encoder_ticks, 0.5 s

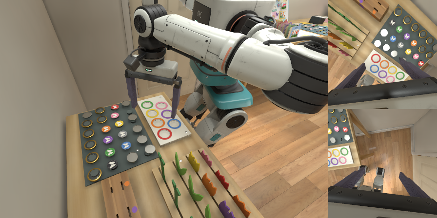R joints 116 40 -88 117 -64 97 -101, 348 -134 1030, 0 0 -100, 0 -100 0, 128. L joints 107 72 -97 122 -80 95 -67, 369 312 938, 0 0 -100, 89 -46 0, 128. Torso joints 309. Base. Camera 399 703 1285, -12 -74 -67, -99 14 2
3369,2499,1043,3381,1324,3147,904,128,3267,2862,947,3432,1133,3131,1282,128,309,0,0,2048

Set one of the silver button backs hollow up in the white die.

3369,2499,1043,3381,1324,3147,904,128,3197,2870,917,3316,1063,3069,1154,88,309,0,0,2048
